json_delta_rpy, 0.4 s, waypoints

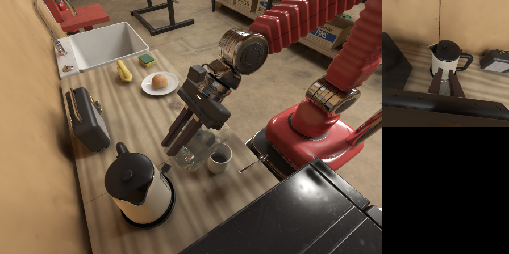R 664 -59 233, 70 2 -72, 3 -100 0, 22. Camera 723 177 618, -28 -54 -79, -86 50 -4

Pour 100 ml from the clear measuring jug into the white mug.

{"arm": {"position": {"x": 2.1, "y": -83.3, "z": 5.6}, "rotation": {"roll": -0.1, "pitch": 0.4, "yaw": -16.9}, "grip": 0.01}}
